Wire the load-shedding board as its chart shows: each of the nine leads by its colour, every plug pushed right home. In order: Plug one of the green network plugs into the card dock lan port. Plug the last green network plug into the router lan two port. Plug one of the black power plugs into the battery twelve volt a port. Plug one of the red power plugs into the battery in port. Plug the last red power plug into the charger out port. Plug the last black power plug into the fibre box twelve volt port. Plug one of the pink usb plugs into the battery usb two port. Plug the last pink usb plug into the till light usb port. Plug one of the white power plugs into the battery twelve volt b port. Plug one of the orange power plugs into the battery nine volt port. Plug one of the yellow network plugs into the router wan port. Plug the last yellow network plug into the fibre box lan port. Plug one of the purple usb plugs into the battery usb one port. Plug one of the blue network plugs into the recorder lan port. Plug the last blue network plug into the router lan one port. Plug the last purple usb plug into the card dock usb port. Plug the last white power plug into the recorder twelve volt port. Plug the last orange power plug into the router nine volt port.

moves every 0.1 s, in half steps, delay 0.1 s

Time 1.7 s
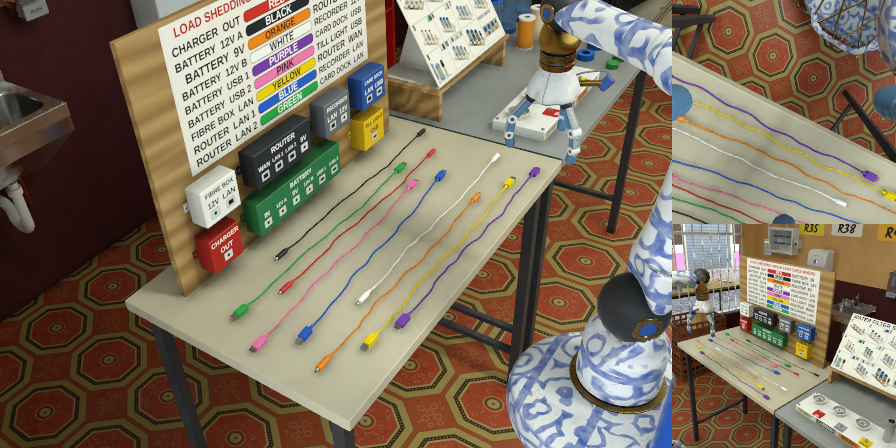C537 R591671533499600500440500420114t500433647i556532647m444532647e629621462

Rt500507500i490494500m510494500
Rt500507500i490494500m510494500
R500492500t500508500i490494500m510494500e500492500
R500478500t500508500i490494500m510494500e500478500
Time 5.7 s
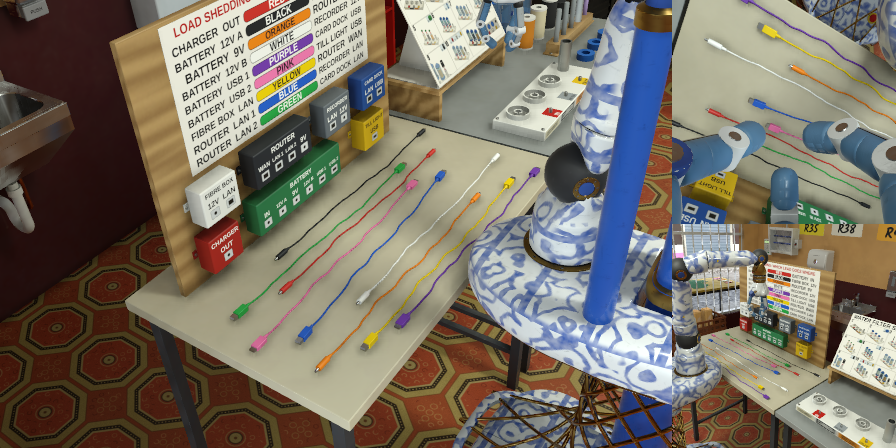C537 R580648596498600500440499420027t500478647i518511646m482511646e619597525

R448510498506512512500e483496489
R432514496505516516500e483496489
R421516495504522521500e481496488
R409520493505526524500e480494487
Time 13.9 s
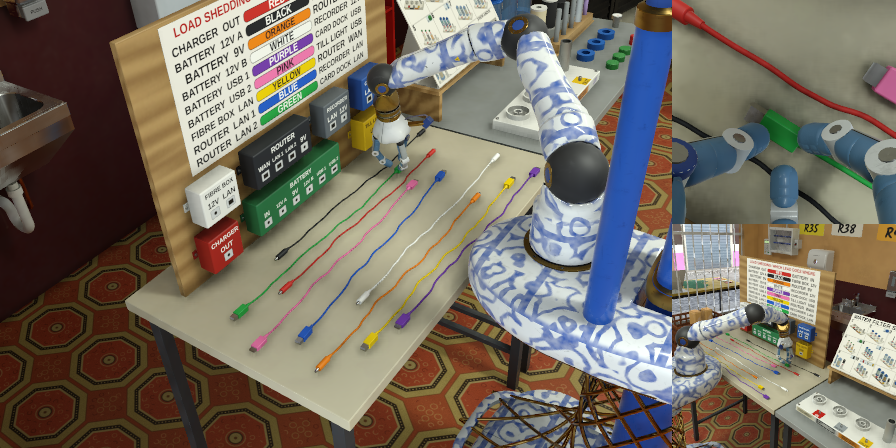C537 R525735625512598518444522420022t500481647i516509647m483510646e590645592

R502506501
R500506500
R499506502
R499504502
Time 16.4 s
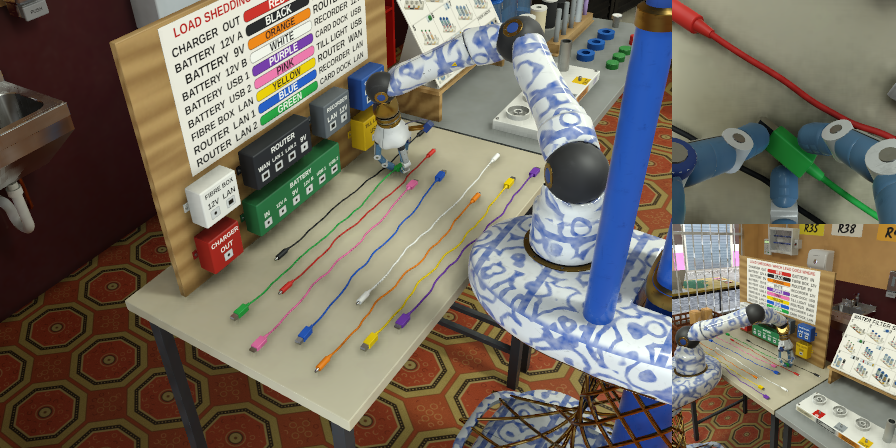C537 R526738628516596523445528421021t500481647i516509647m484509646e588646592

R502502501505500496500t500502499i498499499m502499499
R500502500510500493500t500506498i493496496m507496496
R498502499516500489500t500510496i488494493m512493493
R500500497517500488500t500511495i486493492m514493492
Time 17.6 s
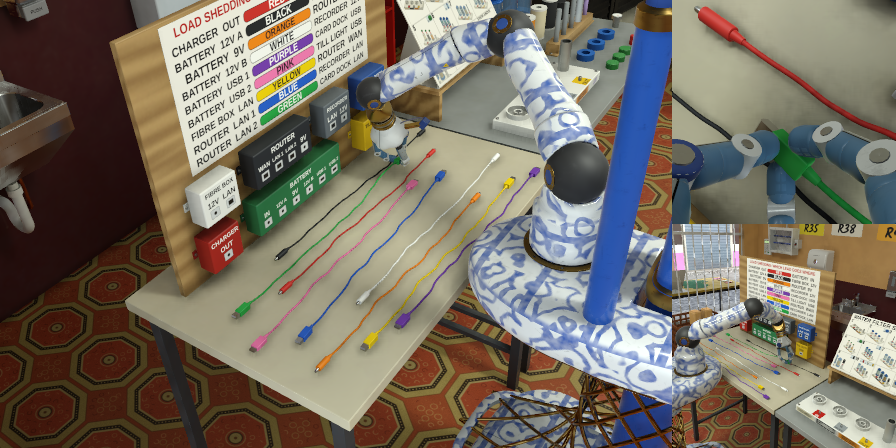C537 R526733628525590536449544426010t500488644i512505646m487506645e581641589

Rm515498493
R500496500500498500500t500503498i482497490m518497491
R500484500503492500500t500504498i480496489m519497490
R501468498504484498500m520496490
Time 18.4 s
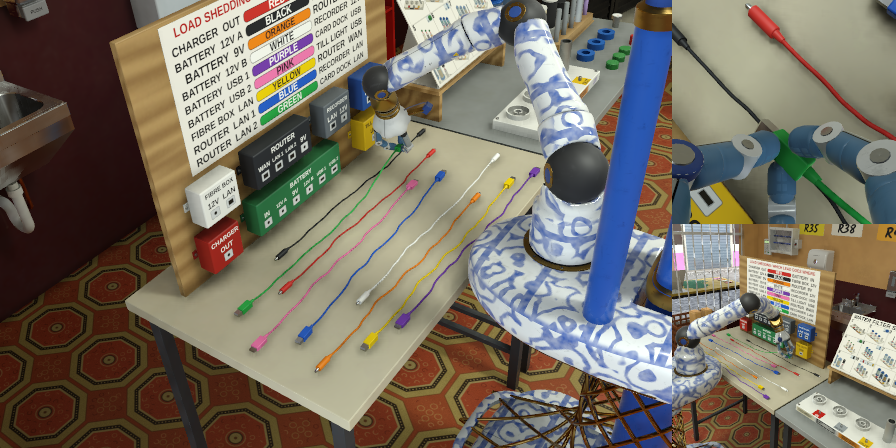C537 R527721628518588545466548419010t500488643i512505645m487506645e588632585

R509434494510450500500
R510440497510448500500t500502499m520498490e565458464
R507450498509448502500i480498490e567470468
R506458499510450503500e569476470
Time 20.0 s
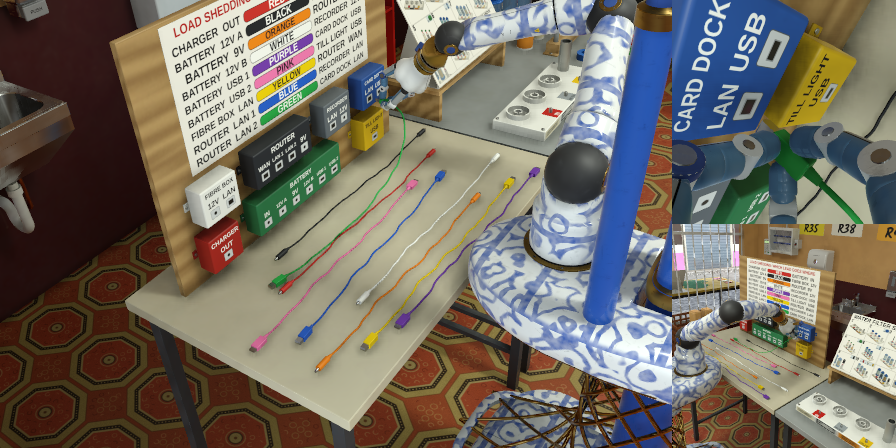C537 R519696634444573539556568453010t500489644i512506646m487507645e628632580

hold
hold
hold
R500500500500498500500
R499500502t500499500
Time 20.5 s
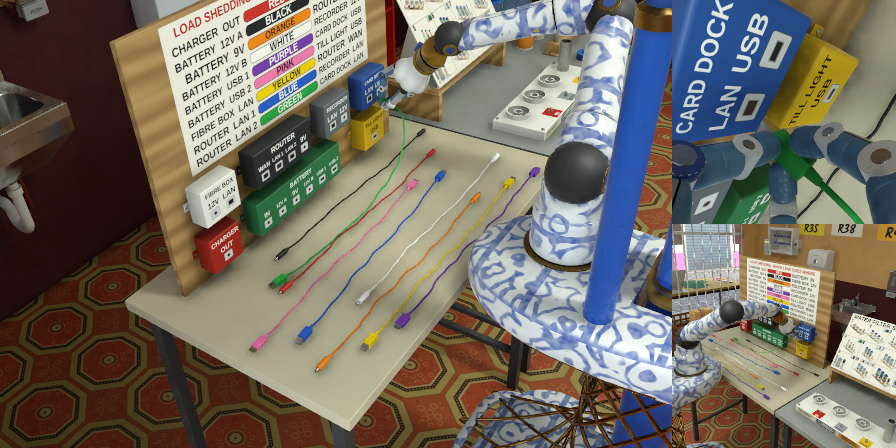C537 R519696634444573539556568453010t500489644i512506646m487507645e628632580

R494502505502502501500
R487504507
R483504509502502501500
R484504511503502500500
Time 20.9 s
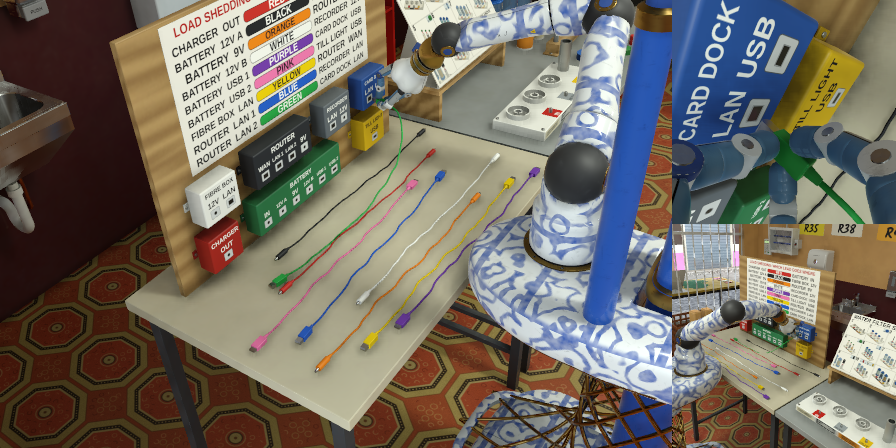C537 R517696635444572540555569453011t500488644i512506646m487507645e627633581

R487502510
R490500507
R494500505e497508508
R495500504t500507496i484492490m515492491
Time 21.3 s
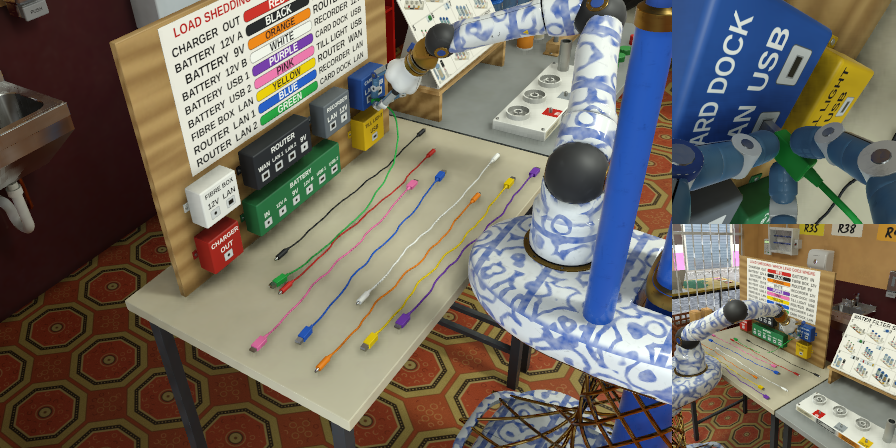C537 R515697637444572541555569453011t500488644i512506646m487507645e624633582

R495500504
Rt500506497
R496500502m517493491
Ri484493491
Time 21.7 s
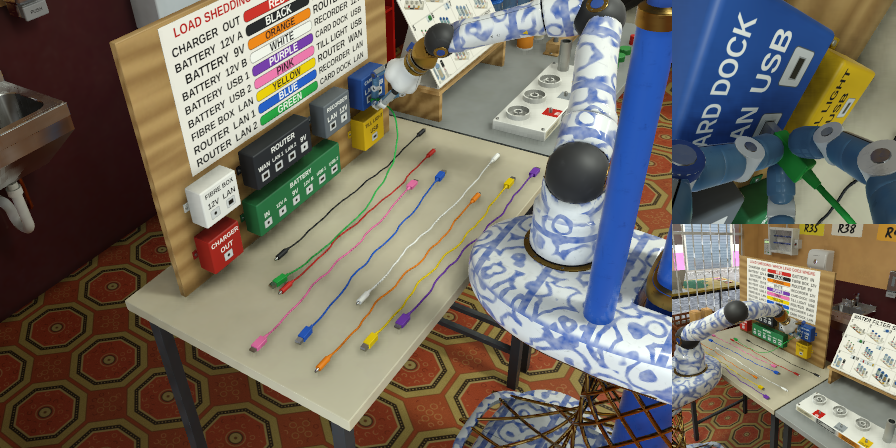C537 R514697637444572541555569453009t500491642i512505645m486506645e623634583

R496500502500500503500
R498500503507502510500
R498502503512502517500t500503499
R499502502514500521500i483494491m517494491
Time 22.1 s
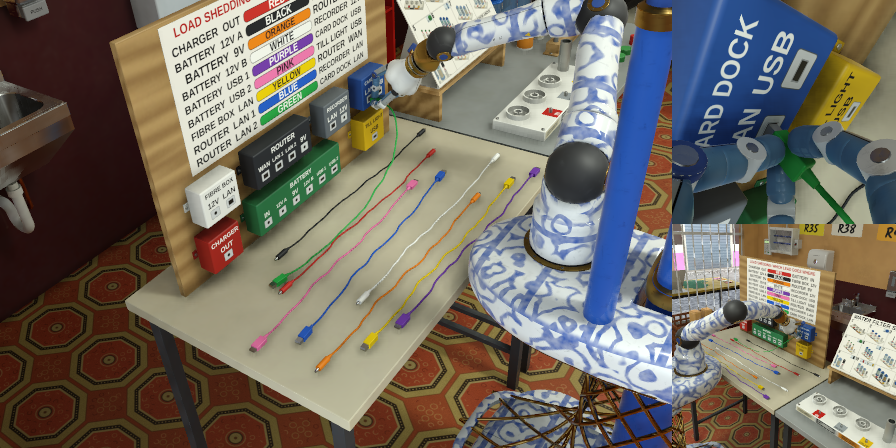C537 R514697637441568544551573456007t500492642i512504645m487505645e624633582

R499502502516498522500t500502499i484494491m516494491
R496500502517500523500
R494498505515500524500
R492498507509500514500m516495492
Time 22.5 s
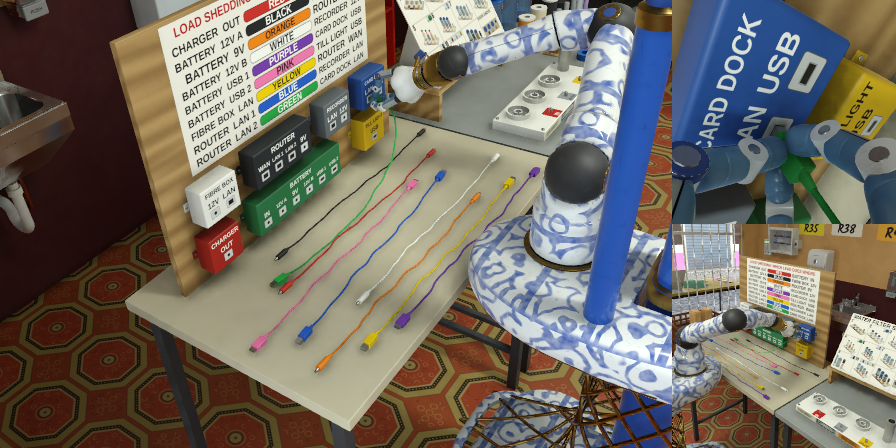C537 R514697637431552551539585465006t500494641i512503644m487504645e631640584

R491500508504500505500
R488500509
hold
R490502507m516494492
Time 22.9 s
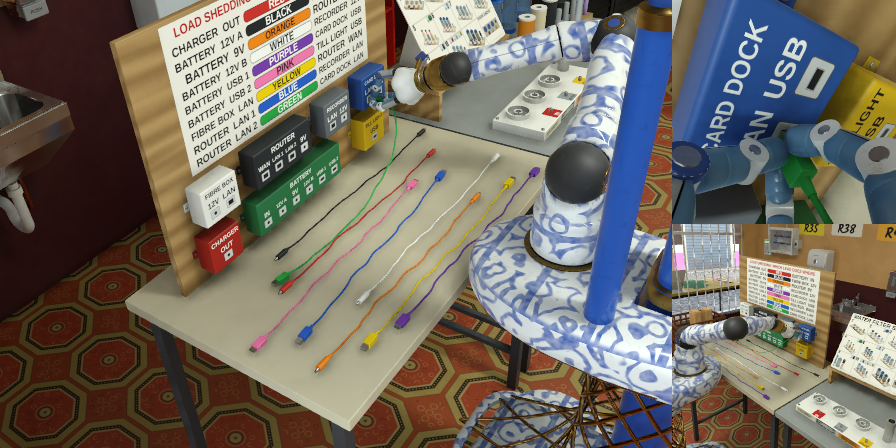C537 R513696638429548552535587467005t500494641i512502644m487504644e634647586

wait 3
R490502507t500503499i481494490m519492489
R488504509t500511493i471489480m529487479
R488504509t500513491i469487476m531485475
R486504509i468487476m532486476
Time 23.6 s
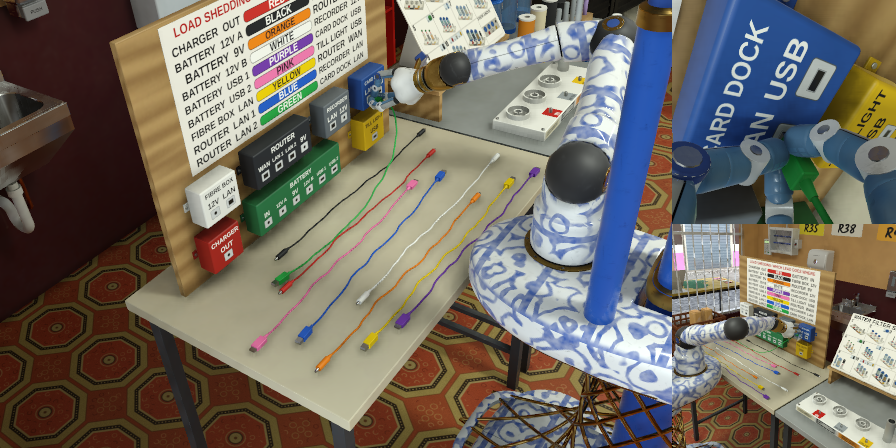C537 R513696638429548552535588467004t500495640i512502644m487504644e633647587

R484502511
Rt500511493i468488476
R491500506i469488476m531486477
hold
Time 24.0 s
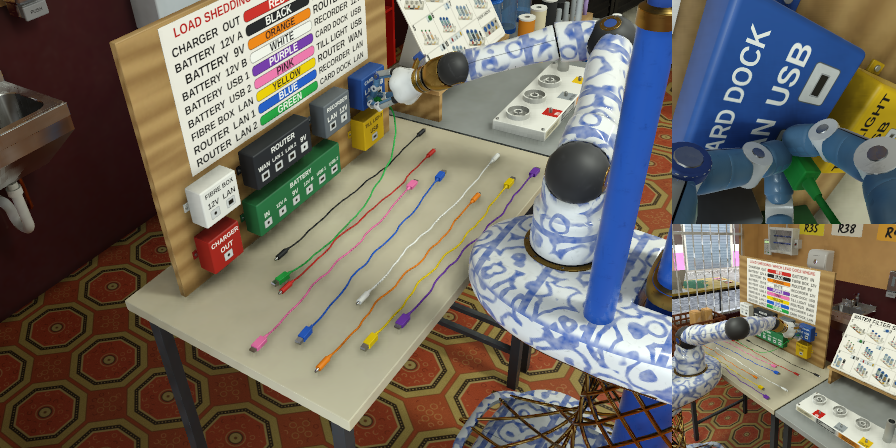C537 R512697639429548552535588467003t500496639i512501643m488503643e632647587

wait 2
Rt500511492
R497502500
hold
R496500502
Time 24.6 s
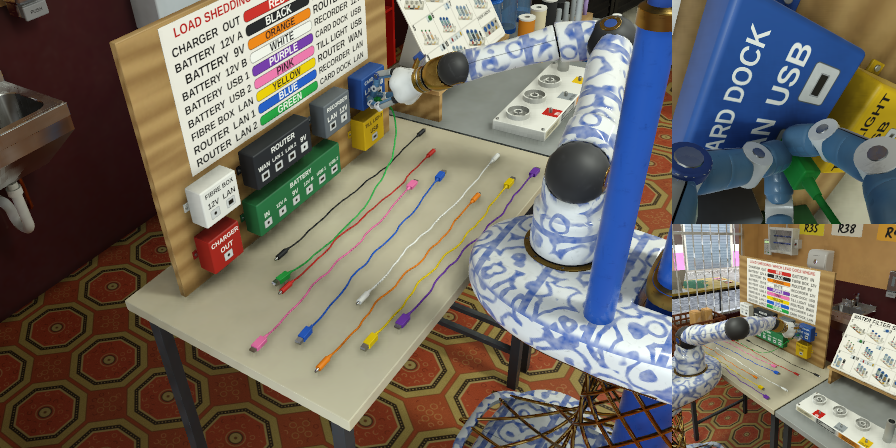C537 R512697639429548552535588467003t500496639i512501643m488503643e633647587

hold
R500500500
hold
hold
hold
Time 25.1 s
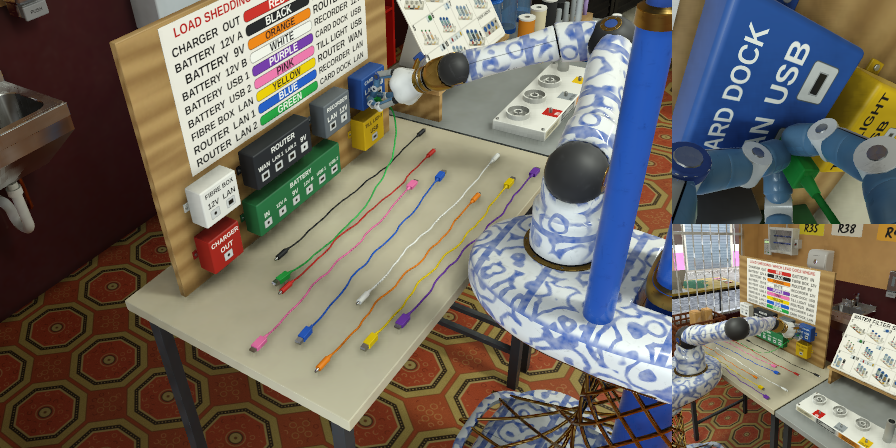C537 R512697639429548552535588467003t500496640i512500643m488503644e633647587

R497500500t500509494i477491485m523490485
R492500504t500503499i493497497m507497497
R490500507t500499500i501500500m499500500
Rt500498500i501501500m499500500
Rt500497500i501501500m499500500
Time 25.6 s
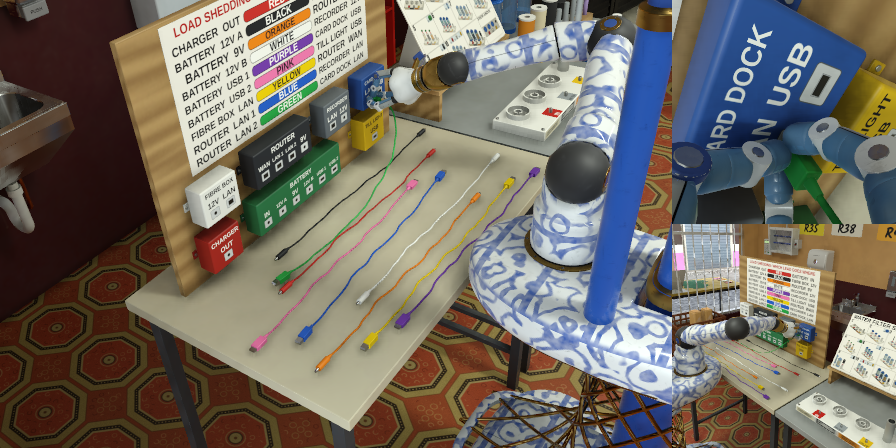C537 R512696639429548552535588467005t500496639i513501644m486504644e632647587

Rt500497500i502501500m498501500
Rt500497501m497501501
Ri503502501
Rm496501501
R495502504
R496502502i503501501m495501501
R499500502m496500502
R500500500t500498501m496500502
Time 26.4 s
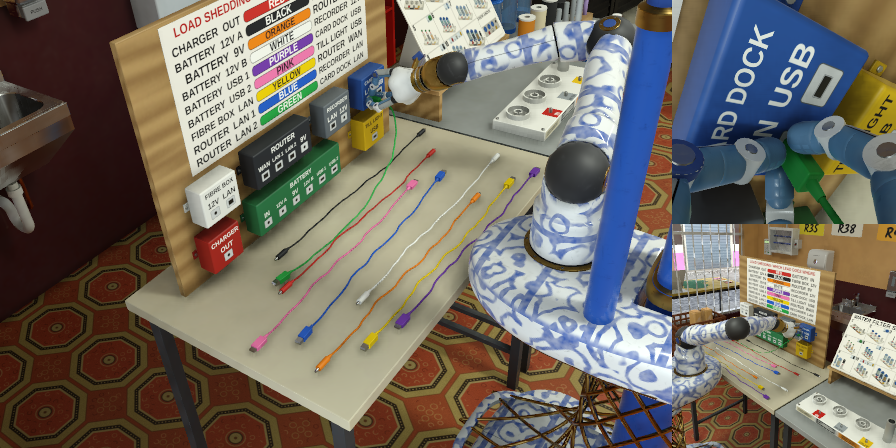C537 R511697639429548552535588467010t500493640i515503643m484505643e632647587

Ri502501501
R501500498i499500500
R502500497m498499501
R505500496
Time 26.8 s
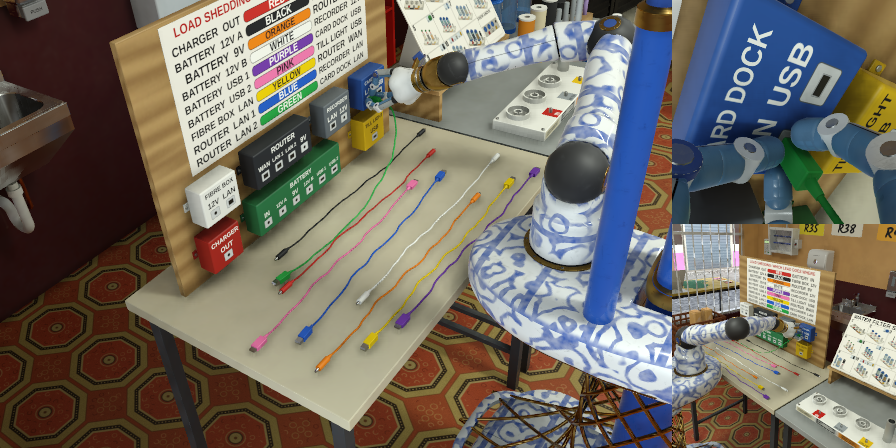C537 R511697639429548552535588467014t500491640i518503644m482505645e633647587

R509498494t500495503i501503501m501502501
R512498491t500492504i502505502m501504501
R522494484t500490505i502506502m500505501
R530490478501496498500i502505502
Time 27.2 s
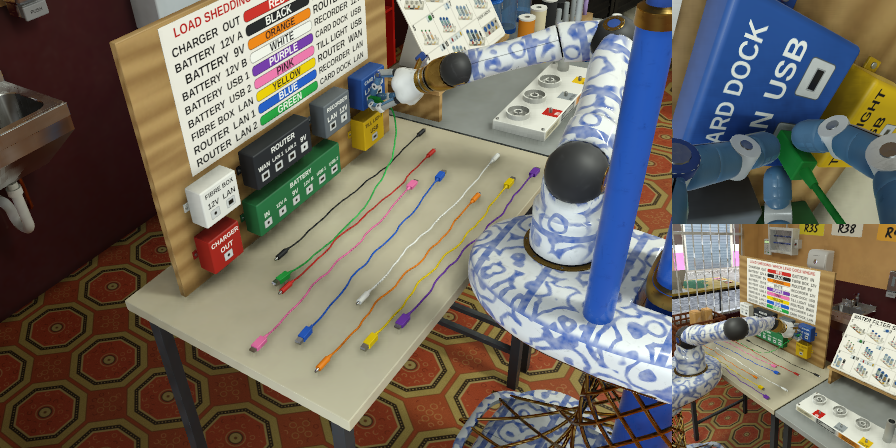C537 R513696638429548552535588467018t500487643i517505645m482507646e635647586

R533488473506488492500t500495502
R532488469509478484500t500497501
R524490465515464477500m500501500
R516492462519456472500i500501500
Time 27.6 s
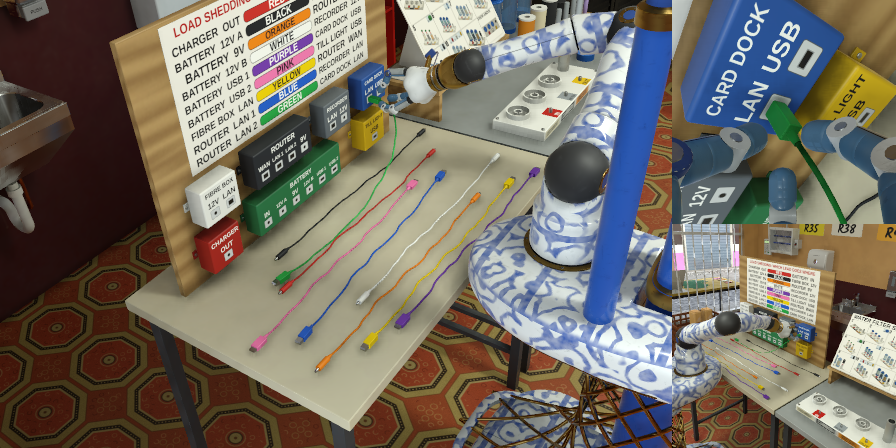C537 R520694632428550548543587474026t500479646i519510647m481510646e639638578

R508492460521452473500
R500492454522450474500
R493496450522450474500
R489500446522450474500
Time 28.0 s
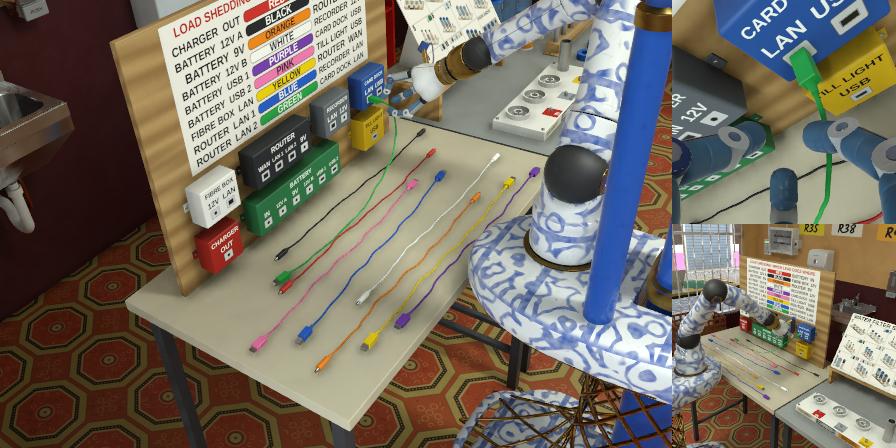C537 R522692623425558531563577506027t500479646i519511647m481511646e623612562

R481502443524448475500
R473504439525446477500
R469506436526446479500
R464510432525446481500
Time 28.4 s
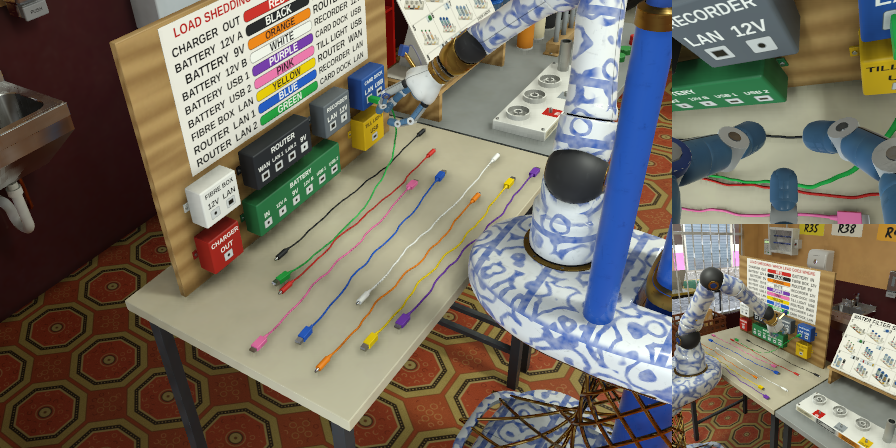C537 R519693610428568514566561545027t500479646i519511647m481511646e612605554

R459510431523446483500e469498501
R457512432524446485500
R455512433523448487500
R452514431523448487500
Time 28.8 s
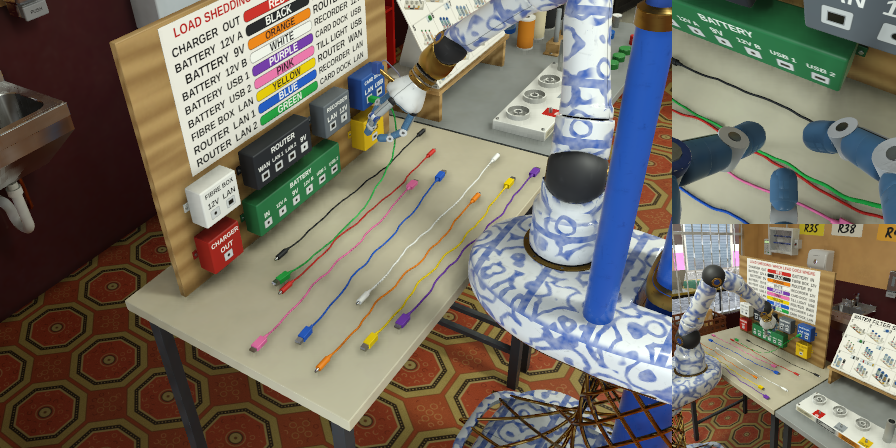C537 R510696594435576499547541578027t500479646i519511647m481511646e605604554

R451516432524448488500
R451516432523448490500
R448516433520446490500
R447518431520446490500
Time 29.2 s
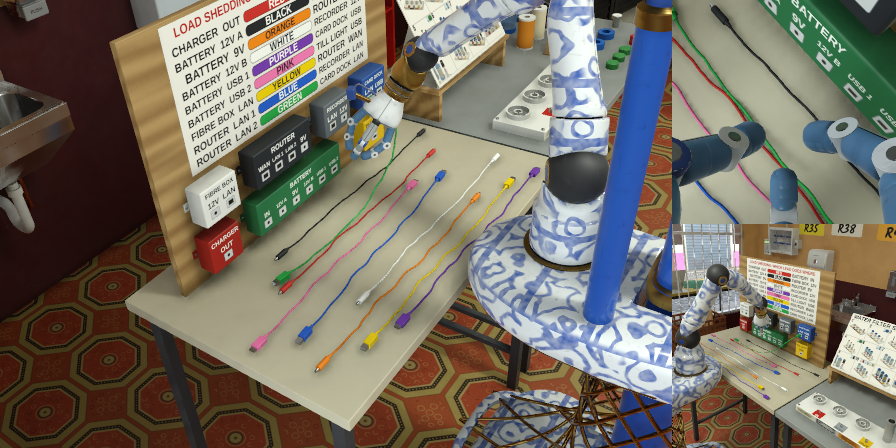C537 R500699579445583489514522597027t500479646i519511647m481511646e595604555

R447520434520446493500
R447520434522446494500
R447522437519446495500
R447522437519444495500e439528517
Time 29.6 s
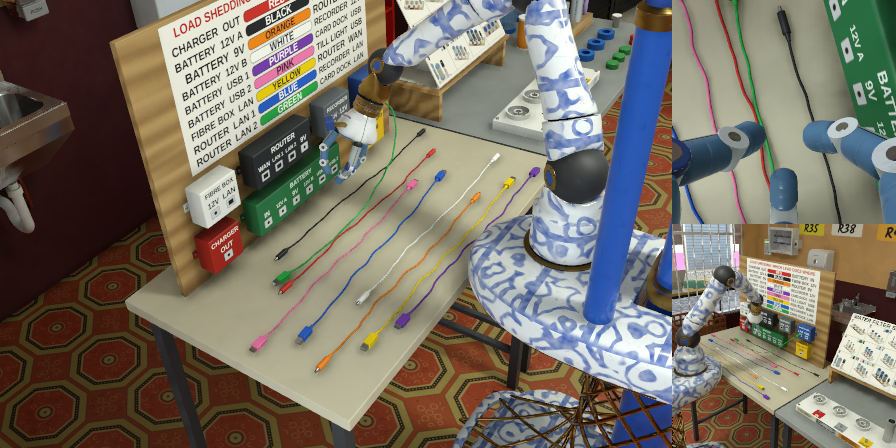C537 R488704564457588482474506596027t500479646i519511647m481511646e582607557

R449522441521444496500
R451522442520444497500
R453522444518442496500
R453524449518444496500
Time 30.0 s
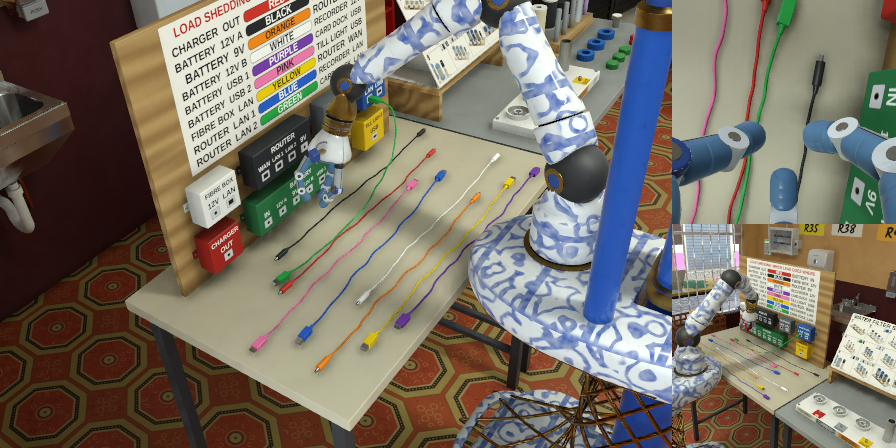C537 R477709551469593480436495576027t500479646i519511647m481511646e568614559

R456524452517444498500
R460526454516446499500
R460532454514452498500
R460540454511462499500
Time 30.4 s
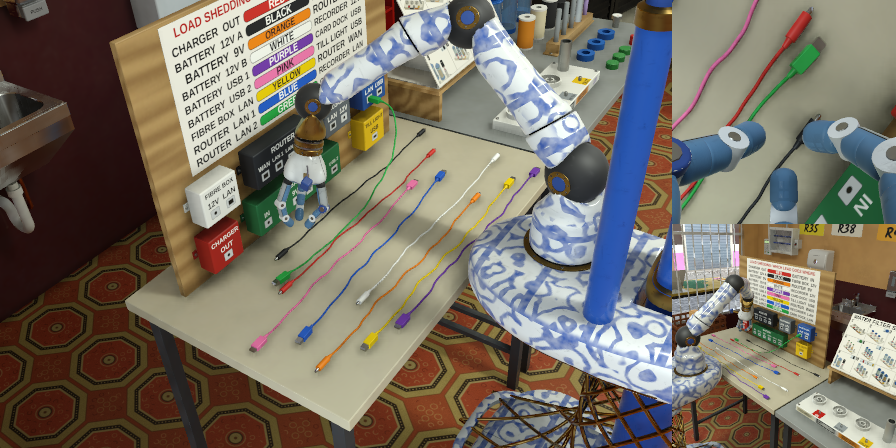C537 R467715540480596481409490541027t500479646i519511647m481511646e554622558

R465546463506478499500
R475544473503492500500
R488526486502498501500
R496508495
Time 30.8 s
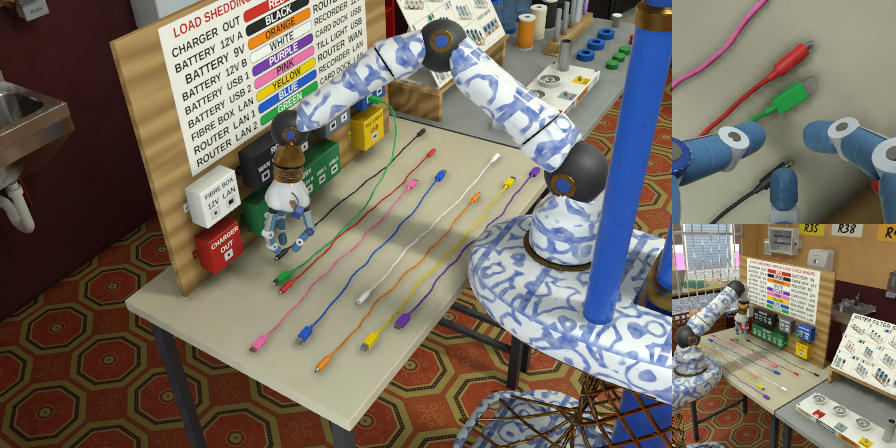C537 R460724532486597483403490522027t500479646i519511647m481511646e542631555

hold
hold
R500506500
R500512500
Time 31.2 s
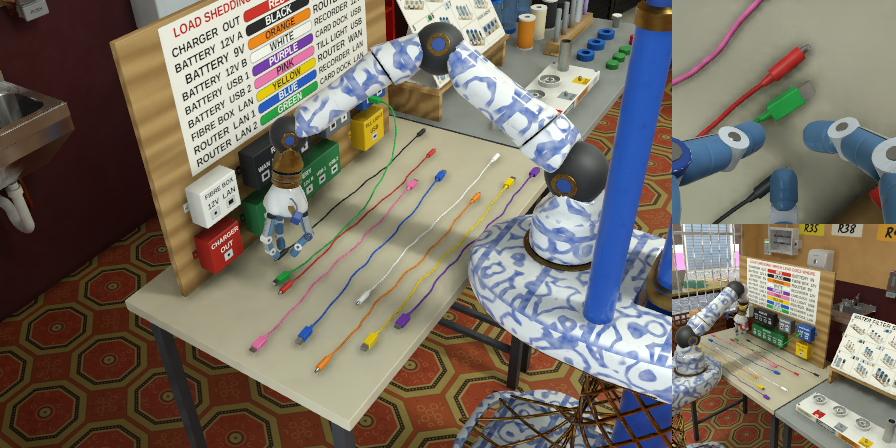C537 R459725532485597483403489522027t500479646i519511647m481511646e542631554

hold
hold
R501498498
hold
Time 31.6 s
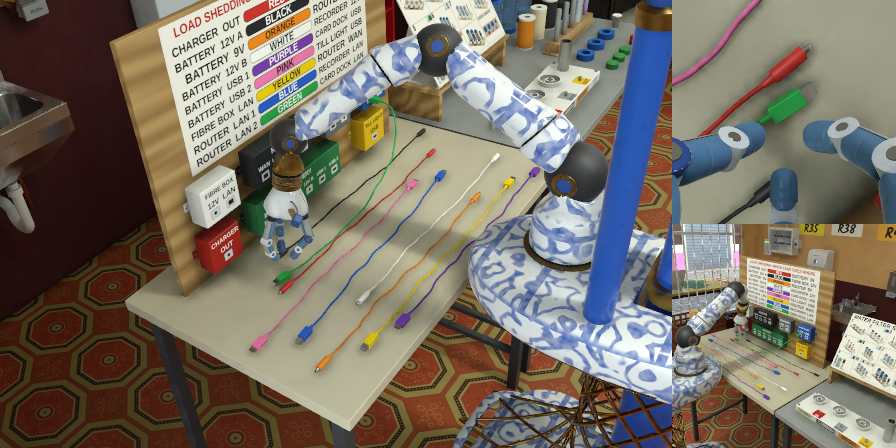C537 R459727532485597483403489522027t500479646i519511647m481511646e541632554

R500500500t500502500i498499500m502499500
R498504499t500503499i495497498m504498499
R500506497t500513494i483490491m516491492
R501508496t500501499i498499499m502499499e498508506
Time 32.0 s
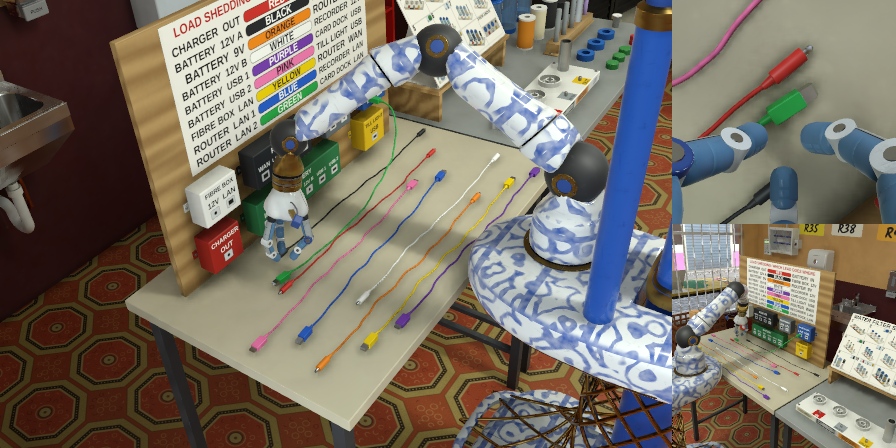C537 R459727531485597483403489522022t500481646i516509646m483510646e541632554

R501508496t500509496i489494494m511494494
R501508496t500494504i508505505m493504505
R499510494t500502500i497498499m503498499
R499510494t500494504i508505505m492504505
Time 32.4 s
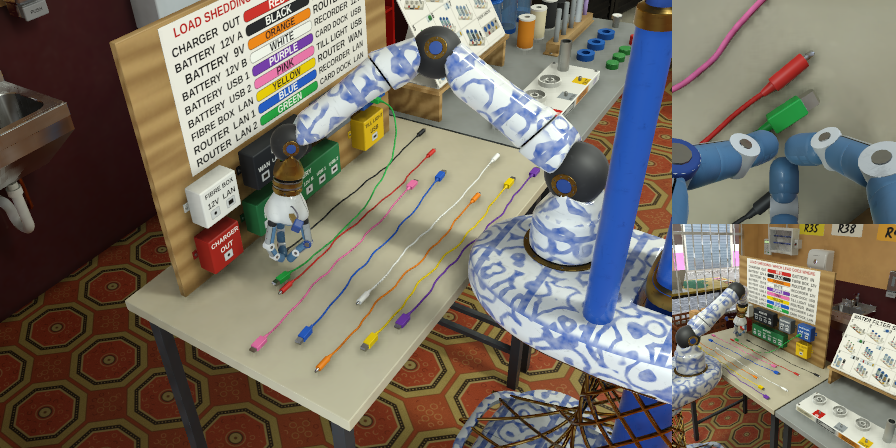C537 R459729530485597483403489522009t500486644i510506643m490506643e541634555

R501508496500498500500m495503502
R501508496t500496502
R501510496m497502501
R499510494
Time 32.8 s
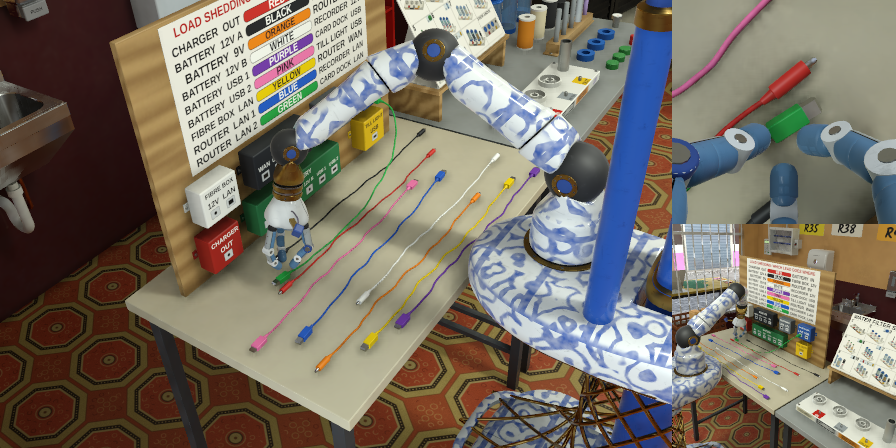C537 R459732529485597483403489521020t500482647i515509647m484509646e540635554

R499508494i501500500
R500508497
R501510498
R502508501
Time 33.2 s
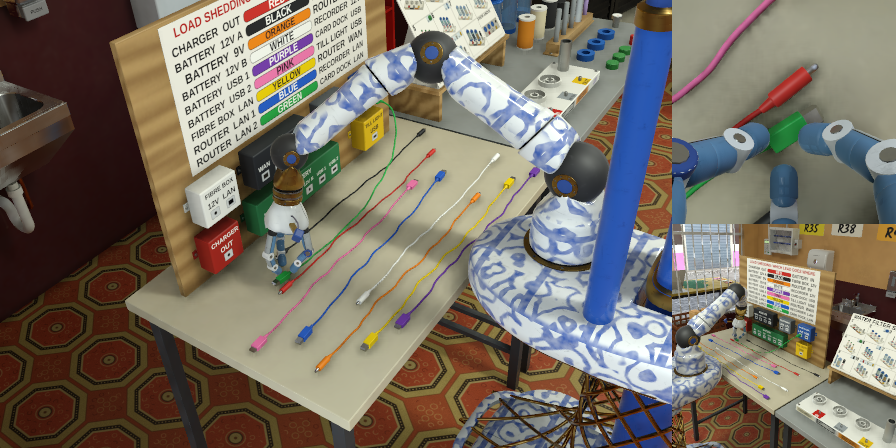C537 R459734528485597483403489521022t500481647i516509647m484509646e539635554

R502508501
R500506500
R500506500
R499504502
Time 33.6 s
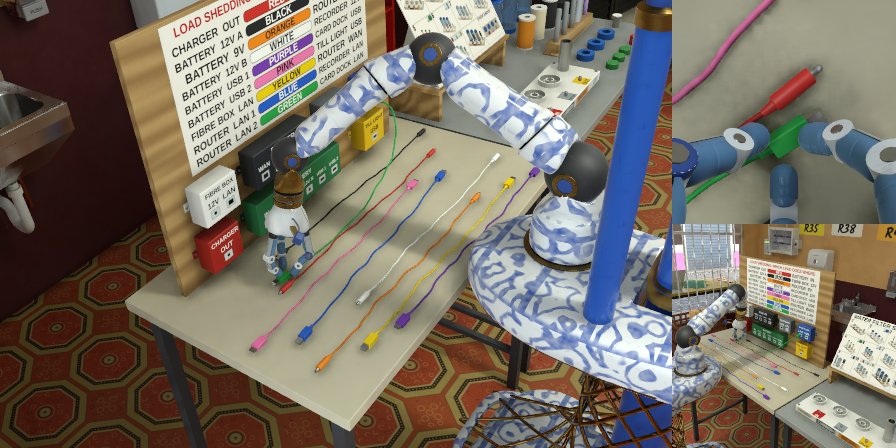C537 R459735528485597483403489521022t500481647i516509647m484509646e538636554

R499504502
R499504502
R499504502
R497504500
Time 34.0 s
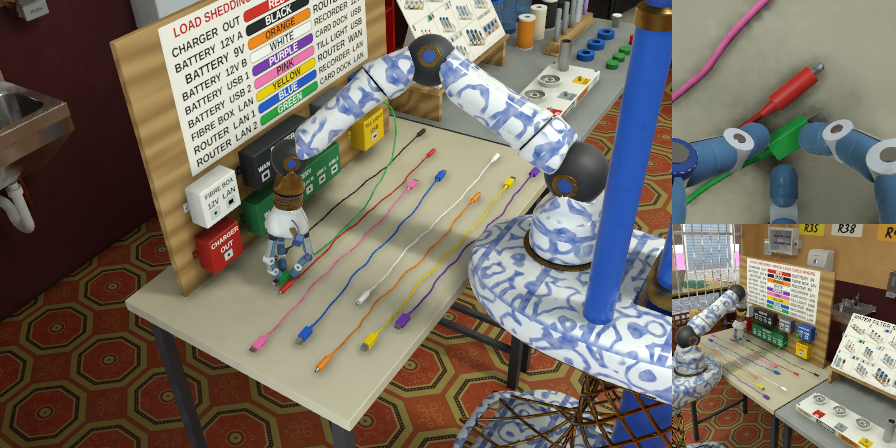C537 R459736529485597483403489521022t500481647i516509647m484509646e538637554

R497504500
R500500500
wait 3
Ri501501500
hold
hold
R498500499
R496500495
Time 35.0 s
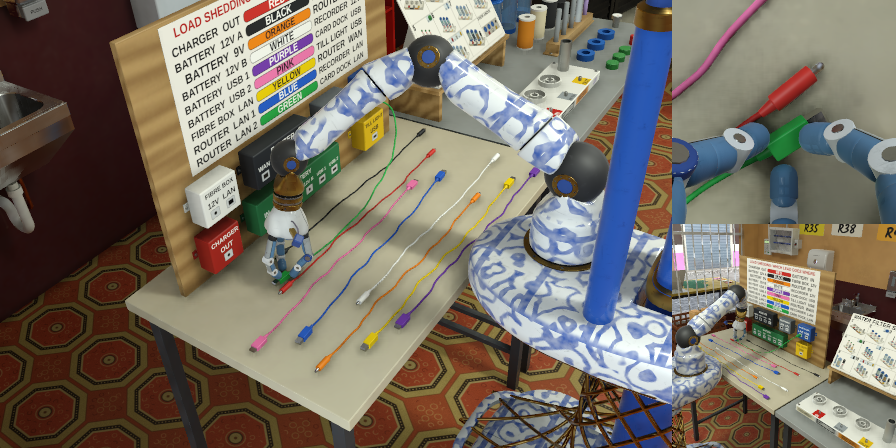C537 R459737529485597483403489521022t500481647i517510646m484509646e538637554

R496502495499500502500
R495504496498500503500
R495504496496500505500
R496504495495500504500
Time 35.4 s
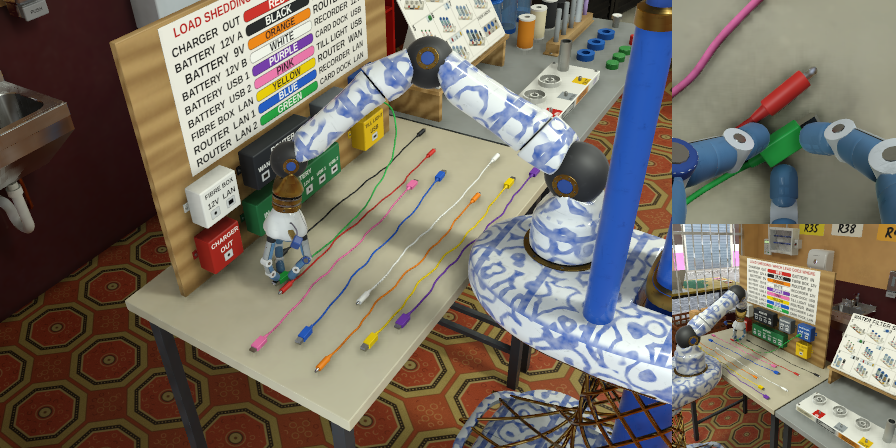C537 R457737528484597482403488521022t500481647i517510646m484509646e537638554

R498504496495500504500
R497504498496500505500i499500500
hold
Ri499499500
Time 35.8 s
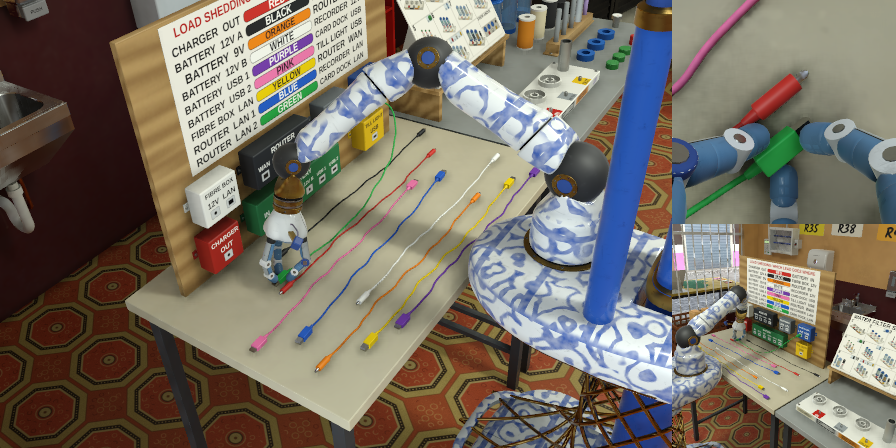C537 R457738527481596479403486522022t500481647i517510646m484509646e538639556

hold
hold
hold
Rt500505500i496497500m504498500
